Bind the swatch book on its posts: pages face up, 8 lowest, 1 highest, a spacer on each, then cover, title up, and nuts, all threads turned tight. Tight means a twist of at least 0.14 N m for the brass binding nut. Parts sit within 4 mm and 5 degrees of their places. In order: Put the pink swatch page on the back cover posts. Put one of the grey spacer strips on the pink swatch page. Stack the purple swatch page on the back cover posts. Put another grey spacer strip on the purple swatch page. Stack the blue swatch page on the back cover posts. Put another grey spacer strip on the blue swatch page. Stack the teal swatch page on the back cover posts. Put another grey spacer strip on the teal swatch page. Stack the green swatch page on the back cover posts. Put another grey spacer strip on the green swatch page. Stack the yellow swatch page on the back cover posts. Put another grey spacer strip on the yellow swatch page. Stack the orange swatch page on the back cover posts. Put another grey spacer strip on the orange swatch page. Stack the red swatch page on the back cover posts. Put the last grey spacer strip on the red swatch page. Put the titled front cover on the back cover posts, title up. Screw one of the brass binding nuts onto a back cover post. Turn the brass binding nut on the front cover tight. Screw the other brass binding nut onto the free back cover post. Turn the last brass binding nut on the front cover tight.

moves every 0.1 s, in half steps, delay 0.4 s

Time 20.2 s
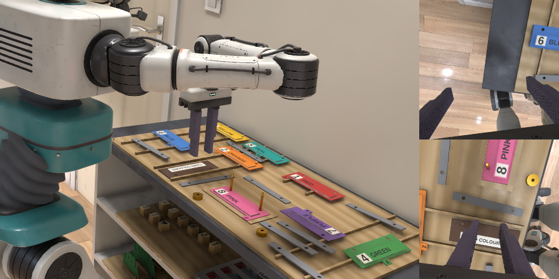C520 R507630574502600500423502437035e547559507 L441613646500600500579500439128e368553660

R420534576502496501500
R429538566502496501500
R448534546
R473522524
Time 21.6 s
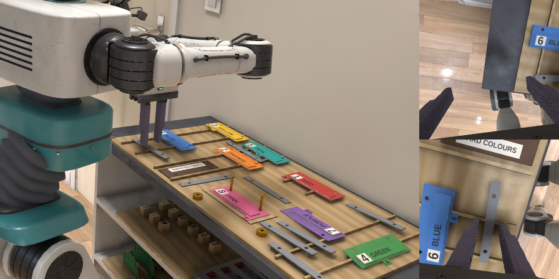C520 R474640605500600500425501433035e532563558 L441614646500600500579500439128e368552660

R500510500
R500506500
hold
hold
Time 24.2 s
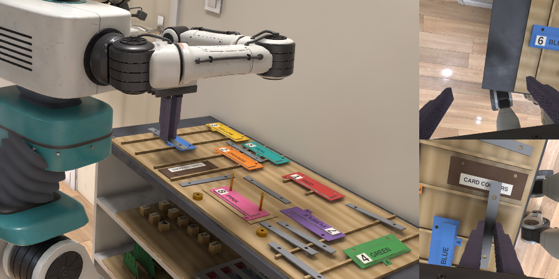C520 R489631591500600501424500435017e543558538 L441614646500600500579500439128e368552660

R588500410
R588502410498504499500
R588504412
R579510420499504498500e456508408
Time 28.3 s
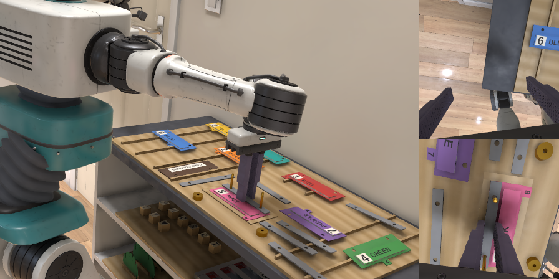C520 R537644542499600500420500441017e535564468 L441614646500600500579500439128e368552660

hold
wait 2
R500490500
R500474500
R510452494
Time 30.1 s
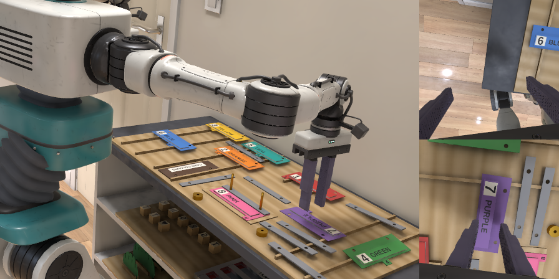C520 R574638524501600496416499446036e532564463 L441614646500600500579500439128e368552660

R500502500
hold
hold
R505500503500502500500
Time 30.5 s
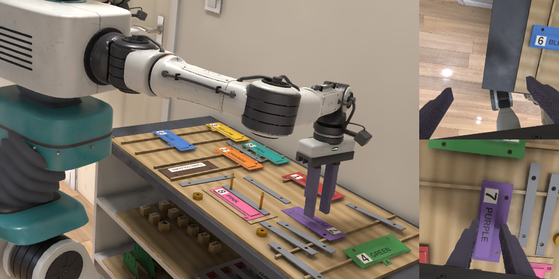C520 R576640523503600496416500446036e532564464 L441614646500600500579500439128e368552660

R514500508500504500500
R531500517500510500500
R545500526500514500500
R547500527500516500500
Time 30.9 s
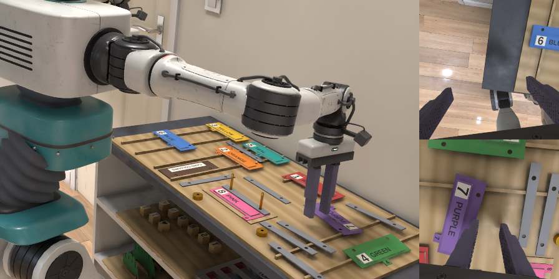C520 R576640523503600496416500446036e532564464 L441614646500600500579500439128e368552660

R541500523501514498500
R527498515501508498500
R512498507501504498500
R506500502
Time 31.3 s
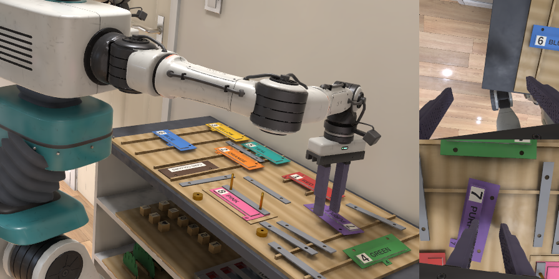C520 R583640527502600495412500453036e536564469 L441614646500600500579500439128e368552660

hold
hold
hold
hold
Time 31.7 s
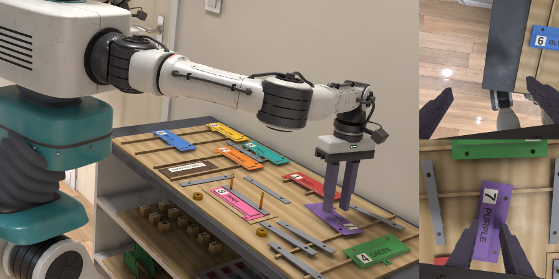C520 R588640530503600495409501458036e539564475 L441614646500600500579500439128e368552660

R502506501
R503514503500502500500e503494505
R505520505
R505518505
R502514501
R502508501
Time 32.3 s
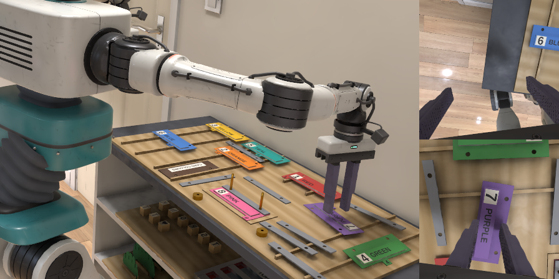C520 R588641530503600495409501458036e539564475 L441614646500600500579500439128e368552660

hold
hold
hold
hold
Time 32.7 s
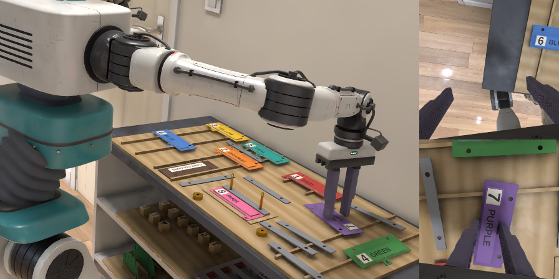C520 R589644531503600495409501459036e540564477 L441614646500600500579500439128e368551661

R500500500500502500486
hold
hold
hold
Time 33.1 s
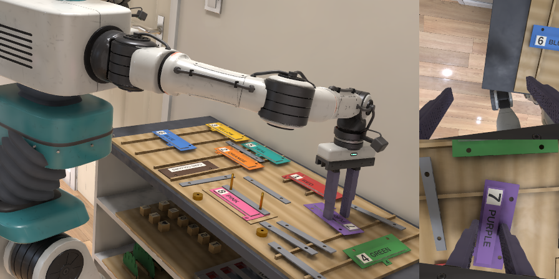C520 R589645531503600495409501459036e540564477 L441614646500600500579500439128e368551661

hold
hold
R498492499
R498478499500502500492
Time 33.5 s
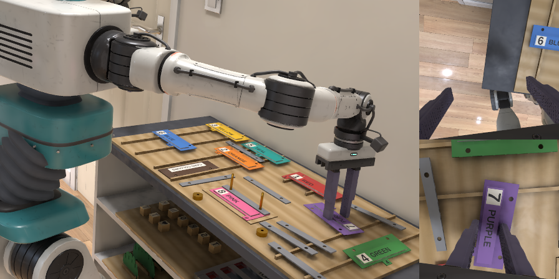C520 R589645531503600495408501460036e540564477 L441614646500600500579500439128e368551661

R487454501502520499500
R468432504502546499500
R451434506502570499500
R438458506504588499500
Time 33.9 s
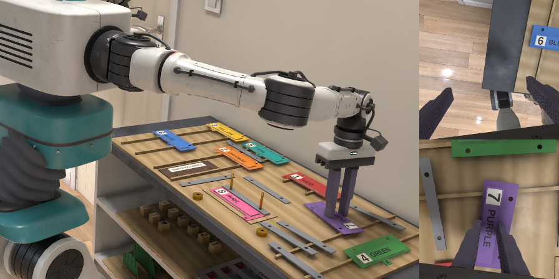C520 R589644531503600495408501460027e540564477 L441614646500600500579500439128e368551661

R433480509504598499500
R431494511504600499500
R431500511504600499500
R430500508504600501500e488508482
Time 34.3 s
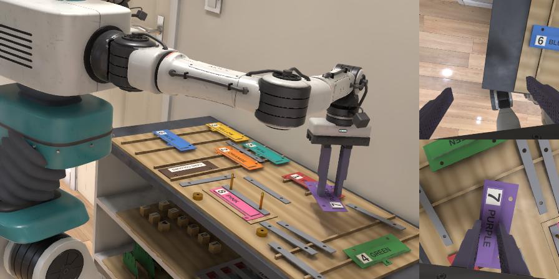C520 R581631532504600496400504499027e538562472 L441614646500600500579500439128e368551661

R430500508504602501500e490508485
R431500509504602501500e491504487
R431500511504602501500e492500490
R431500511504600501500e492502490
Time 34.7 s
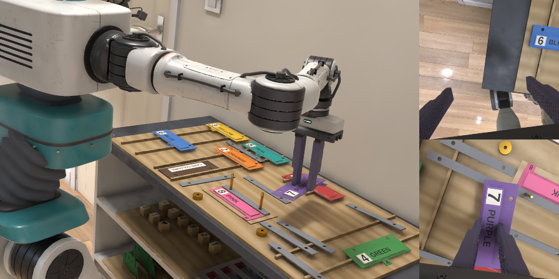C520 R566629534503600497427504568027e534562467 L441614646500600500579500439128e368551661

R431502509504600501500e494502492
R431504509504602501500e495502495
R435508510503596503500e499500498
R440514507501588502500e500500500
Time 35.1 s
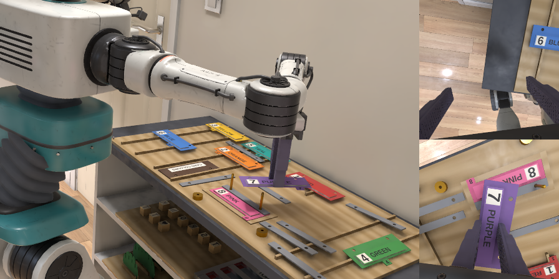C520 R551629536502600498495502600027e532563464 L441614646500600500579500439128e368552660

R455514505501566502500e502500501
R476510504501536502500e500500500
R491506502502514501500e500500500
R498504499500504500500e500500500
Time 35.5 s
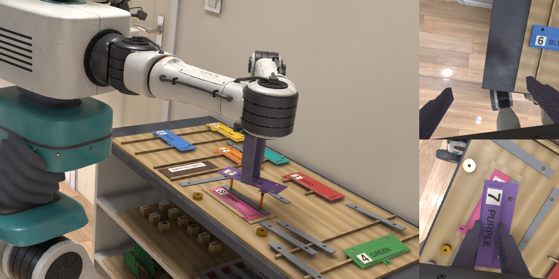C520 R536631538501600500563500577027e531564463 L441613646500600500579500439128e368552660

Re500500500
R502500501
hold
hold
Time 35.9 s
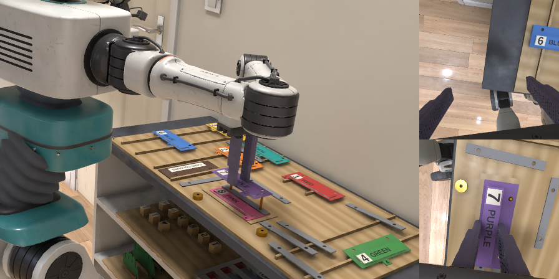C520 R531633538500600500580500559027e531564463 L441614646500600500579500439128e368552660

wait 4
R502502501499500502500
R502506501
R500510500
R500512500
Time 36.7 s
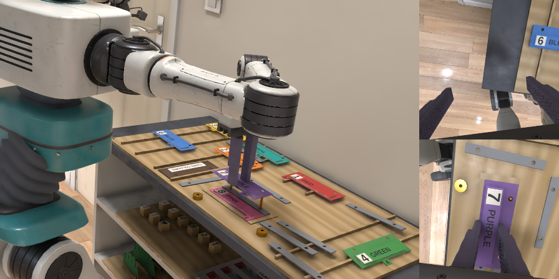C520 R531633538500600500580500559027e532564463 L441614646500600500579500439128e368552660

R500512500
R500512500
R500510500
R500510500
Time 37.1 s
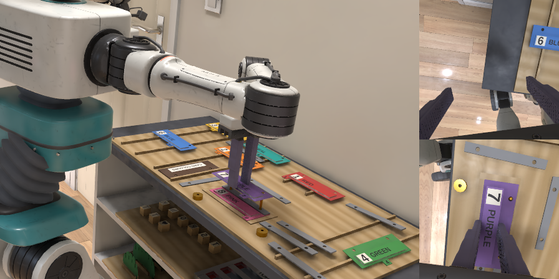C520 R532634538499600500580501559027e532564463 L441614646500600500579500439128e368552660

R500512500
R500512500
R500510500
R500510500
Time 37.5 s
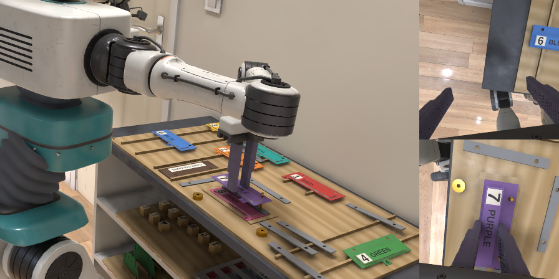C520 R532637538499600500580501559027e532564463 L441614646500600500579500439128e368552660

R500512500
R500512500
R500510500
R500510500
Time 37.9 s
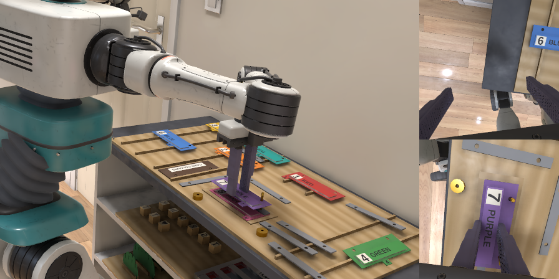C520 R531639538499600500580501559027e532564464 L441614646500600500579500439128e368552660

R500512500
R500512500
R500508500
R500504500
